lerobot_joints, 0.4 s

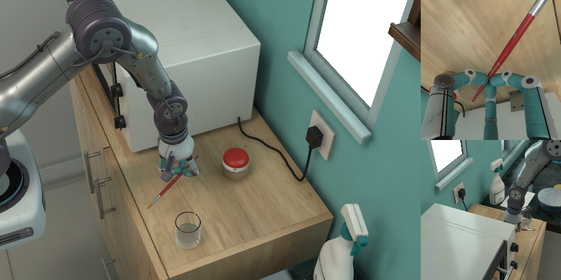R joints -1 47 111 14 -115, 446 11 71, 14 0 -99, -44 90 -6, 3, tips 0 -12 111, 5 3 111, -6 3 111. Torso joints 665. Camera 135 -741 1030, 31 62 -72, 91 -41 4
{"j1.pos": -1.4, "j2.pos": 47.0, "j3.pos": 110.9, "j4.pos": 14.0, "j5.pos": -114.7, "grip.pos": 3, "thumb_x.pos": 0.0, "thumb_y.pos": -11.9, "thumb_z.pos": 111.1, "index_x.pos": 5.4, "index_y.pos": 3.1, "index_z.pos": 111.2, "middle_x.pos": -5.9, "middle_y.pos": 3.4, "middle_z.pos": 111.1, "t1.pos": 664.9}

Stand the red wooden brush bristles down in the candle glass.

{"j1.pos": 4.8, "j2.pos": 31.2, "j3.pos": 127.8, "j4.pos": -5.8, "j5.pos": -105.9, "grip.pos": 0, "thumb_x.pos": 0.0, "thumb_y.pos": -7.6, "thumb_z.pos": 109.0, "index_x.pos": 0.5, "index_y.pos": 0.2, "index_z.pos": 107.3, "middle_x.pos": -0.8, "middle_y.pos": 0.4, "middle_z.pos": 107.2, "t1.pos": 664.9}
